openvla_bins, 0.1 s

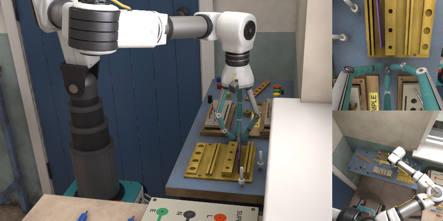R 193 66 1169, 7 91 41, -71 -24 66, 20, tips 0 -18 200, 11 7 200, -15 8 199. Base. Camera 569, -7 -91 -41

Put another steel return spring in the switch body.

128 128 128 128 128 128 26 128 132 128 126 127 128 131 126 128 128 128 128
